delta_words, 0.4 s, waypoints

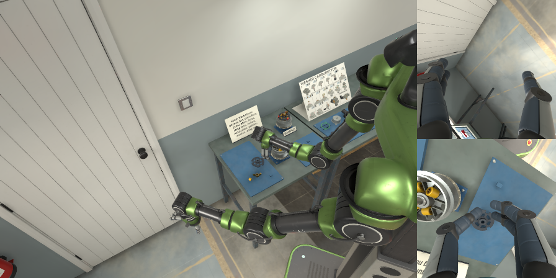R 183 1230 1017, 10 99 -14, -52 -7 -85, 14, tips 0 -16 145, 12 15 147, -12 15 147. L -297 1166 577, -43 88 20, 79 48 -38, 126, tips 0 75 145, 12 -74 147, -12 -74 147. Base. Camera 2184, -11 71 70, 99 15 0

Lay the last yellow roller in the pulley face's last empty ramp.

R left 90 down 40 near 60 tipaway 4 ccw 33 tipleft 6 close 1t500500500i500500500m500500500 L right 1 away 1 tipaway 0 B500500500
